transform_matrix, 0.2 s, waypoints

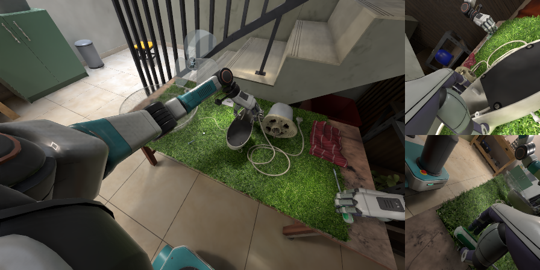R 525 -325 21, 12 3 -99, -31 95 -1, 36, tips 15 22 122, 21 73 123, 4 74 123, -13 74 120, -27 75 108. L 697 130 93, 20 -15 -97, -14 97 -18, 71, tips 15 -5 122, 21 -95 121, 4 -88 123, -12 -87 120, -28 -88 105. Camera 175 42 544, 53 35 -77, 55 -84 0
right matrix: -0.945 -0.307 0.117 0.525 -0.306 0.952 0.028 -0.325 -0.120 -0.009 -0.993 0.021; gripper: 0.036; thumb: 0.015 0.022 0.122; index: 0.021 0.073 0.123; middle: 0.004 0.074 0.123; ring: -0.013 0.074 0.120; little: -0.027 0.075 0.108
left matrix: -0.970 -0.137 0.200 0.697 -0.168 0.974 -0.153 0.130 -0.174 -0.182 -0.968 0.093; gripper: 0.071; thumb: 0.015 -0.005 0.122; index: 0.021 -0.095 0.121; middle: 0.004 -0.088 0.123; ring: -0.012 -0.087 0.120; little: -0.028 -0.088 0.105

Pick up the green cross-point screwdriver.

right matrix: -0.944 -0.307 0.119 0.525 -0.306 0.952 0.027 -0.325 -0.121 -0.010 -0.993 0.015; middle: 0.004 0.073 0.123; little: -0.027 0.076 0.108
left matrix: -0.970 -0.138 0.200 0.697 -0.170 0.974 -0.153 0.130 -0.174 -0.182 -0.968 0.093; gripper: 0.056; thumb: 0.017 -0.020 0.121; index: 0.022 -0.089 0.122; middle: 0.004 -0.081 0.123
